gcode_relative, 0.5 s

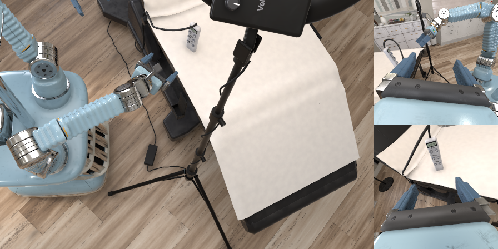R 519 41 930, 51 71 -49, 77 -63 -11, 94. L 293 258 981, 44 -89 -13, -87 -39 -30, 94. Camera 449 -606 2181, 11 33 -94, 99 -7 9

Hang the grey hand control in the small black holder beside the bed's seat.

T1 G91 G1 X43.6 Y62.1 Z-40.7 A-4.9 B-2.2 C-4.8 S94.0
T2 G91 G1 X0.1 Y0.4 Z-0.1
